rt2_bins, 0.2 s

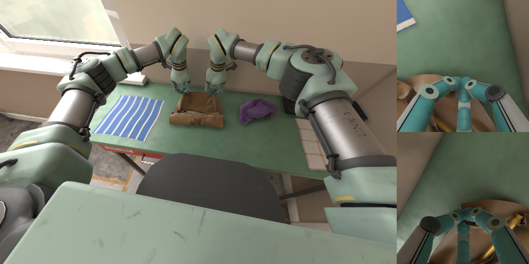R 642 29 806, 19 2 -98, -97 -11 -19, 0, tips 0 -5 148, 6 3 147, -7 6 146. L 624 181 804, 19 2 -98, 98 11 19, 0, tips 0 4 147, 5 -4 147, -7 -1 146. Base. Head 10 56. Camera 97 13 1247, 55 10 -83, 17 -99 0

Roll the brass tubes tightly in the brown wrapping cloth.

0 121 127 138 128 130 128 172 128 128 128 128 128 128 128 128 128 121 128 138 128 130 128 170 128 128 128 128 128 128 128 128 128 128 128 128 128 128
